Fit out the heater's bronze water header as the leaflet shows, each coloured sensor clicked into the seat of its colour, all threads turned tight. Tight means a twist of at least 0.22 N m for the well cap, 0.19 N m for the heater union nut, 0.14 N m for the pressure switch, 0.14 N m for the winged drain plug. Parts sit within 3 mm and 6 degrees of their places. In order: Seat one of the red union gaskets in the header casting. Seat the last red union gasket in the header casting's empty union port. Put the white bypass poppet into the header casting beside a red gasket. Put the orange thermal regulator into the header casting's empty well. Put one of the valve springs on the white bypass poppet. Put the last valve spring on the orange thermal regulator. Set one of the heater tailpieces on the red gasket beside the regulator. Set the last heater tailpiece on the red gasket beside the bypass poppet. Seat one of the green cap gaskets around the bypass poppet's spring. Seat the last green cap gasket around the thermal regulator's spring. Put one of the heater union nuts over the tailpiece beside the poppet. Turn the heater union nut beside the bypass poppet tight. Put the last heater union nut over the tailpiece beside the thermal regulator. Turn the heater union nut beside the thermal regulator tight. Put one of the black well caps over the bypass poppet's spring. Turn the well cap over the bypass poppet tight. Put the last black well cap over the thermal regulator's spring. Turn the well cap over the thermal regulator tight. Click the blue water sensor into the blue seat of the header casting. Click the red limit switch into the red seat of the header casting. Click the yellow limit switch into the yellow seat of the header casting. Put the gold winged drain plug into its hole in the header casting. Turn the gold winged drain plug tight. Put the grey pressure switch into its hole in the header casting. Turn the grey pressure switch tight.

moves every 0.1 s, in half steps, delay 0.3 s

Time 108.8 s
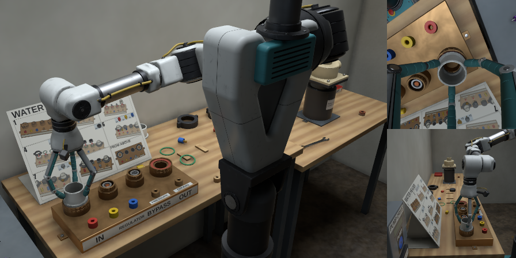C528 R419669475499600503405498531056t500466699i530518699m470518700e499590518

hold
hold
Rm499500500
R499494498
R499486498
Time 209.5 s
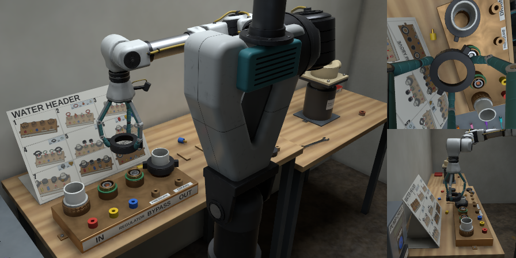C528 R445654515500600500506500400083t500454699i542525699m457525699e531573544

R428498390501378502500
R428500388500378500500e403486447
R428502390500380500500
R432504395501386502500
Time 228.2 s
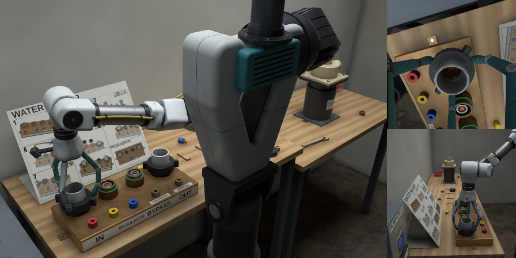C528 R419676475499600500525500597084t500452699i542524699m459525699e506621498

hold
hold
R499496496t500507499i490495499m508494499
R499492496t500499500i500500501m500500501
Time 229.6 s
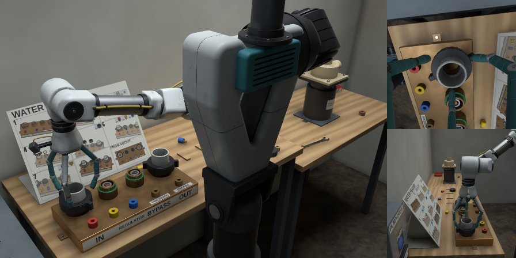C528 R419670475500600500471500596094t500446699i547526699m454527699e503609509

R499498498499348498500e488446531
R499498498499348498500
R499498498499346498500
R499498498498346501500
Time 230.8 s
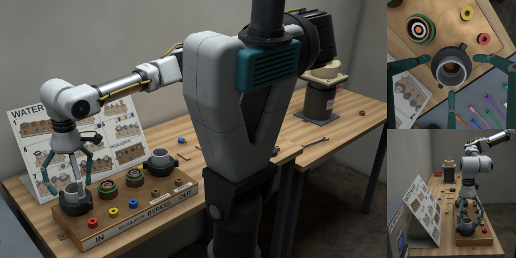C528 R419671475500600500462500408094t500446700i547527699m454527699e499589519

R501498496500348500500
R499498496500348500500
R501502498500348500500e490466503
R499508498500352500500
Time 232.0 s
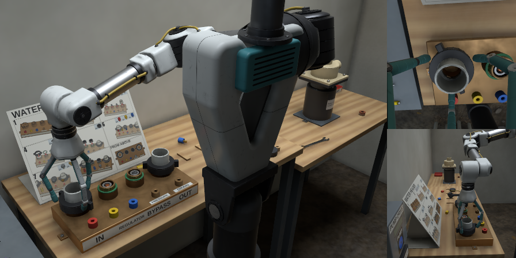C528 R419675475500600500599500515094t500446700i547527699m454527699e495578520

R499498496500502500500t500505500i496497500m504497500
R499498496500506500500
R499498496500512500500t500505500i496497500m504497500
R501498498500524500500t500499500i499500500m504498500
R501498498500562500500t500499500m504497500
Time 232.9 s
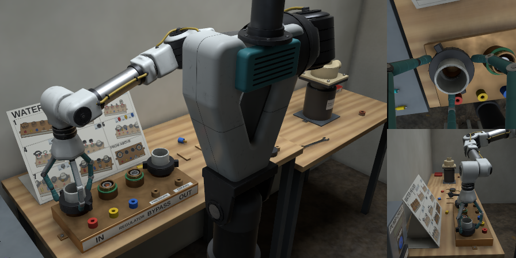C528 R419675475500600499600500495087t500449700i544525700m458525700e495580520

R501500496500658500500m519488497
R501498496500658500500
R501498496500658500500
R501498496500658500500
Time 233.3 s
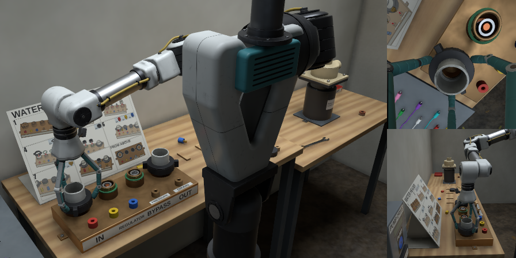C528 R419676475500600499555499417084t500451699i542524699m459524699e498586520

R501500496500658500500e511540486
R501500496500658500500
R501498496500658500500
R501498496500658500500
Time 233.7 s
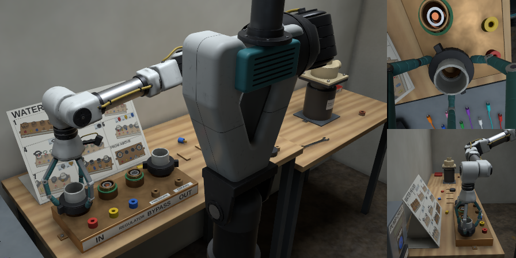C528 R419676475499600499471499404084t500451699i542524699m458524699e500594518

R501498496500658500500m519490498
R501498496500658500500
R501498496500650500500e510548470
R499498496500618500500m520489497
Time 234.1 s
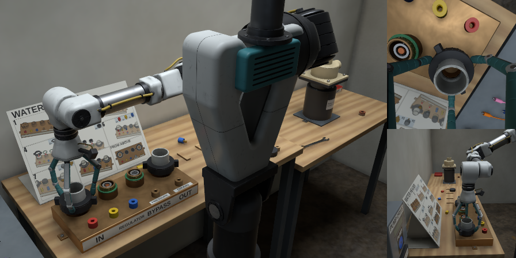C528 R419676475499600500408499462084t500452699i542524699m458524699e502601515

R499498496500580500500
R499498496500550500500
R499498496498538501500
R499498496498532501500
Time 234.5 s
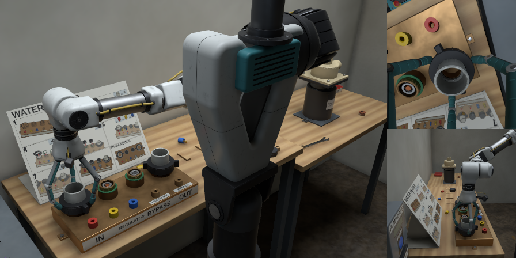C528 R419676475499600501405499531084t500452699i542525699m458525700e503608510

R499498496500532500500
R501498496500530500500
R501498496500530500500
R501498496500530500500
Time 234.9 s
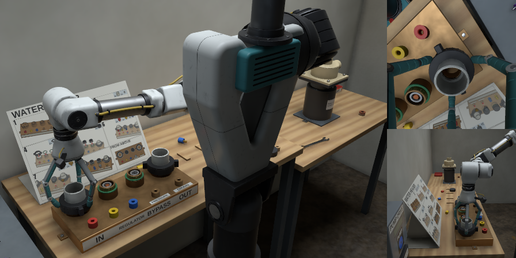C528 R419676475499600500413499550084t500452699i542524699m459525700e504610509

R499498496500530500500
R499498496500526500500
R499498496500520500500i481491498m519487497
R499498496500514500500
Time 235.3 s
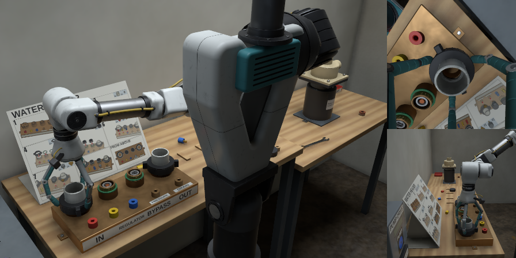C528 R419676475499600501423499563084t500452699i543524699m459526700e504612507

R499498498500500500500
Ri480492498m518486497
hold
hold
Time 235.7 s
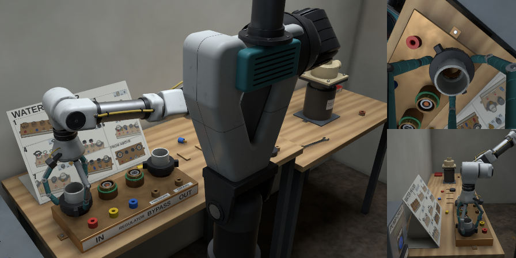C528 R419676475500600501428499570084t500452699i543524699m459526699e504613506

Ri481491497m519488497
hold
R501498498500504500500
R501498498500508500500
R499498498500512500500
R499498498500514500500
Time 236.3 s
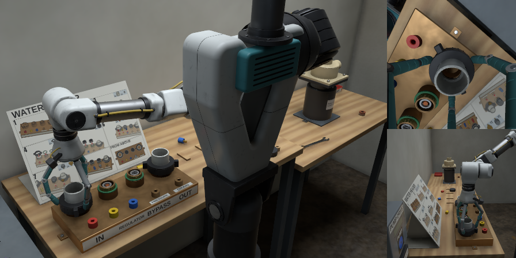C528 R419676475500600501427499568084t500452699i542525699m459525699e504613506

R499498496500512500500
hold
Ri479493498m518486497
hold
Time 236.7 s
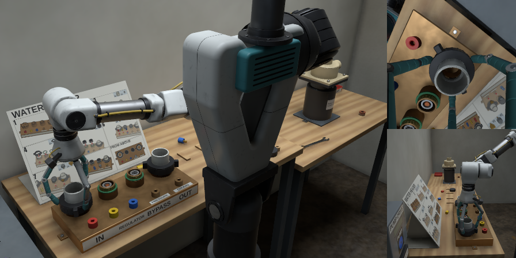C528 R419676475500600501430499571084t500452699i543524699m459526699e505613506

hold
Rt500509499i486495498m513491498
R499496498t500503500i496498500m504497500
R499494498t500499500i501500500m499500500
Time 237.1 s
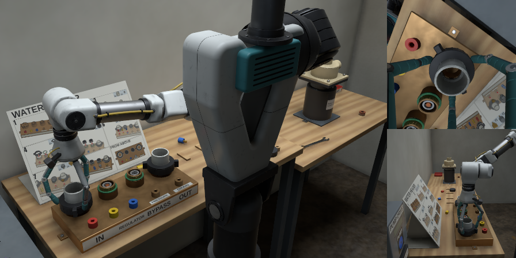C528 R419676475500600501432499573084t500452699i543525699m459526699e505614506

R499492498t500499500i501501500m499501500
R499486498t500498500i501501500m499501500
R501476496t500498500i502501500m498501500
R501458496t500494500i505503500m495502500
R499444496t500493500i505503500m493503500e487466520
R499432498m494502500e482442539
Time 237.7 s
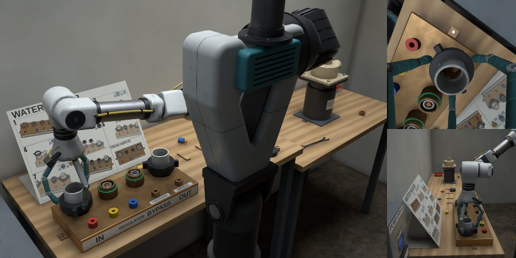C528 R419675475499600501432499573089t500449699i545525700m457527700e504613506

R500426500e479422550
R501428498e479418550
R501434498e481424541
R501454498e487446527
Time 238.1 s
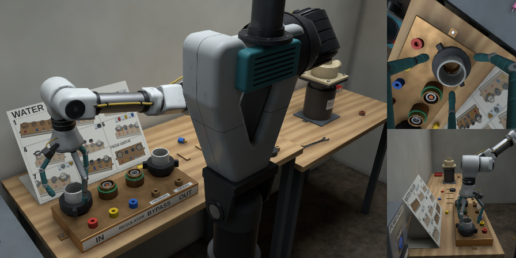C528 R419668475499600501432499574101t500443699i549528700m451529700e503609509

hold
hold
hold
hold
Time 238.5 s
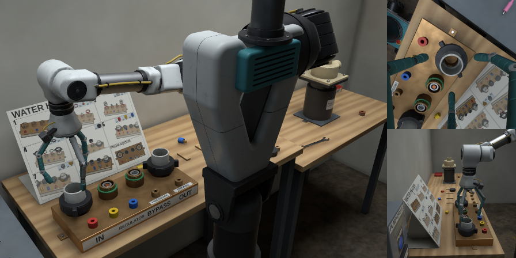C528 R419657475499600501432499574102t500442699i550528700m450529700e500596516

R509482502t500503500i498499500m502498500
R522468510t500509500i493496500m507495500e513472530
R553466531t500513500i490494500m510494500e540462557
R586478552t500512500i490494500m510494500e574472576
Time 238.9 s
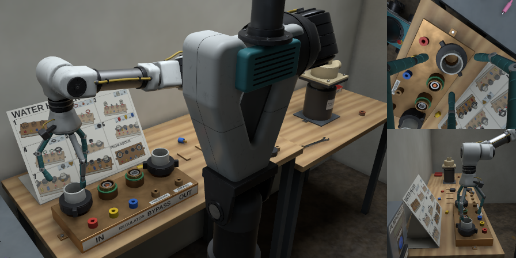C528 R419656475500600501432499574102t500443699i550528700m450529700e500596516

R616492570t500504500i494497500m505497500e607490583
R634502582t500517497i478488496m522487496
R643508585t500502500i497499500m503498500
R646512587t500512498i486492497m515492497
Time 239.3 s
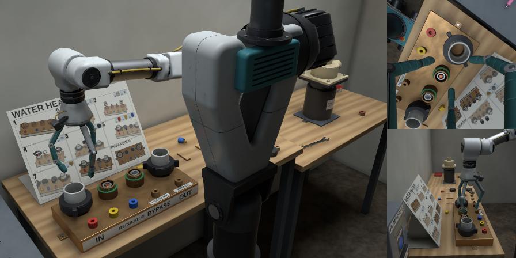C528 R427652481499600501432499574076t500457699i539522700m461523700e505591524

R644514587t500493502i509505502m491505502
R644516587i507504501m493504501
R644518587499502498500e671482536
R644518587
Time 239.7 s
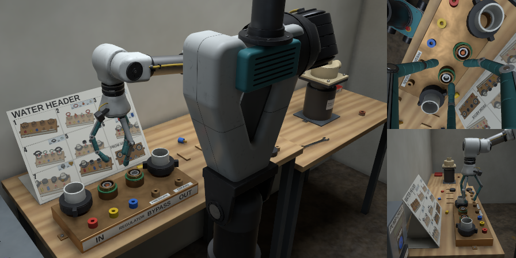C528 R453654497499600501432499574049t500467698i526515698m474515698e535593539

R644518587
R644518587
R644518587
R642518588
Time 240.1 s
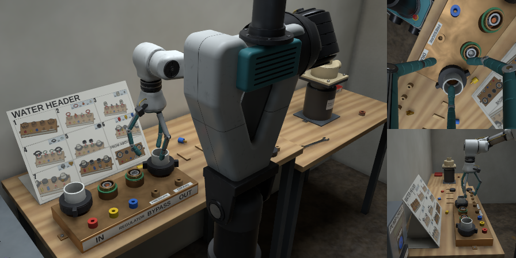C528 R477657512499600500433499574069t500459700i535521699m464520699e563590543

R644518587
R644516587
R644516587
R644516587
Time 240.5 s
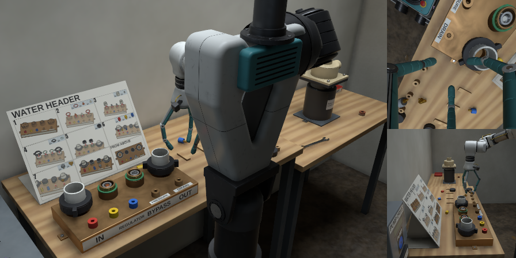C528 R500660526499600500433499574069t500459700i535521699m464520699e591583541

R644518587
R644518587
R642518588
R643520590502502499500
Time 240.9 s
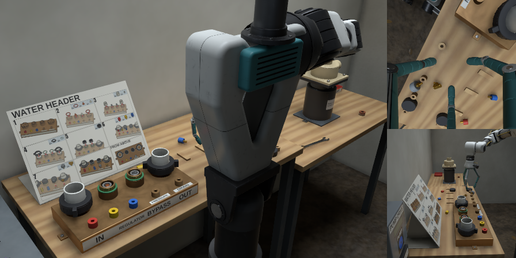C528 R524664541499600500433500574069t500459700i535521699m464520699e613572533

R642524588
R642528588
R637534583
R629540579
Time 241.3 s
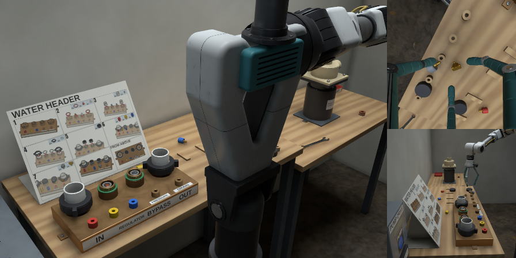C528 R547667556499600500433499574069t500459700i535521699m464520699e627561524

R608550564
R583558549
R552560529
R524556512
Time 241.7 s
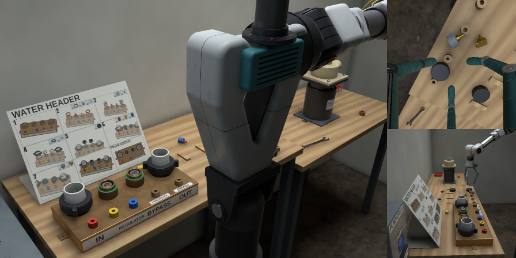C528 R568674569499600500433499575069t500459700i535521699m464520699e631556519

R507536502
hold
R499504496
hold
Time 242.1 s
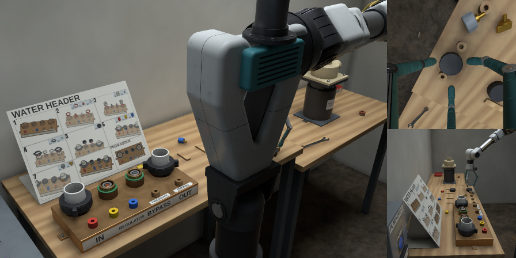C528 R575683573499600500433499575069t500459700i535521699m464520699e631557520

hold
hold
R499512498498500499500
R499528498
R499538496
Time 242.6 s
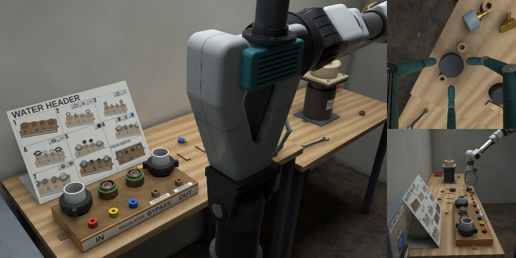C528 R575684573500600501433499575069t500459700i535521699m464520699e630559520

R499538496
R501524496
hold
hold
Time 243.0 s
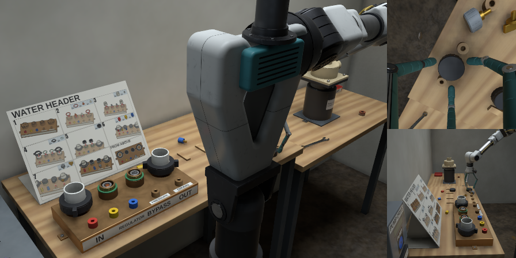C528 R575689573500600499433501575069t500459700i535521699m464520699e629561522

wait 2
Rt500505500i496497500m504498500
hold
Rt500505500i496498500m504498500
Rt500505500i496498500m504498500
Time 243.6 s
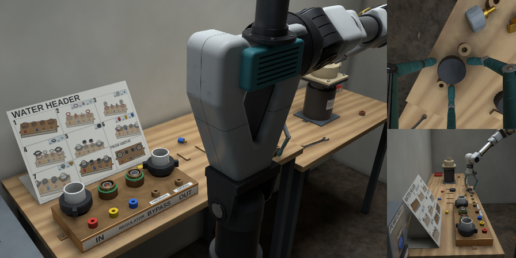C528 R575691573500600499433501575069t500459700i535521699m464520699e628562522

Rt500506500i496498500m504498500
Rt500506500i496498500m504498500
Rt500502500i499499500m501499500
Rt500507498i491494498m509494498
